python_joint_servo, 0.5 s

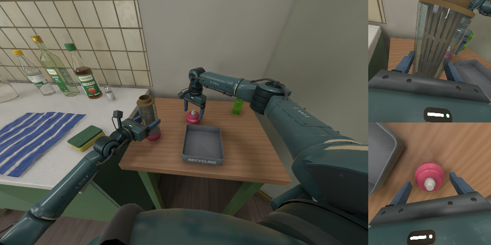R joints 84 34 -86 56 -93 86 -93, 604 -285 54, 1 4 -100, 90 43 3, 95. L joints 39 21 -51 94 -131 20 -5, 569 -55 110, 61 -78 -12, -79 -61 1, 72. Torso joints 493. Base. Head -22 41. Camera 107 -32 466, 70 -28 -66, -37 -93 0
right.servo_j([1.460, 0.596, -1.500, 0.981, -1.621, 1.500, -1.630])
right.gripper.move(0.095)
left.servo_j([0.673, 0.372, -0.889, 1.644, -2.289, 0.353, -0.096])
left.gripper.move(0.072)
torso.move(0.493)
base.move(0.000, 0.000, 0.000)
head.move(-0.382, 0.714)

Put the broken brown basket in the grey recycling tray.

right.servo_j([1.570, 0.638, -1.417, 1.102, -1.549, 1.587, -1.191])
left.servo_j([0.673, 0.372, -0.890, 1.644, -2.288, 0.352, -0.095])
left.gripper.move(0.066)
